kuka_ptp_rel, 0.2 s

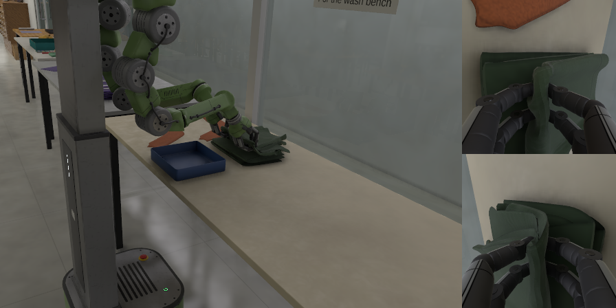R joints -8 -30 42 89 153 77 -13, 519 -154 871, 59 0 -81, -81 -1 -59, 2, tips 19 -10 144, 18 8 143, -18 9 143, -18 -11 145. L joints -30 -12 24 94 137 87 5, 519 29 870, 59 0 -81, 81 1 59, 1, tips 18 10 144, 18 -7 143, -18 -8 143, -18 9 144. Torso joints 769. Base. Camera -434 -1394 1459, 53 76 -38, 83 -55 6

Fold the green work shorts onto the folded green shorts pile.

R: PTP_REL {A1 -0.16, A2 -0.70, A3 -0.30, A4 0.50, A5 0.08, A6 -0.61, A7 0.44}
R: GRIP(0.0)
L: PTP_REL {A1 -0.31, A2 -0.56, A3 -0.25, A4 0.28, A5 -0.01, A6 -0.52, A7 0.68}
L: GRIP(0.0)
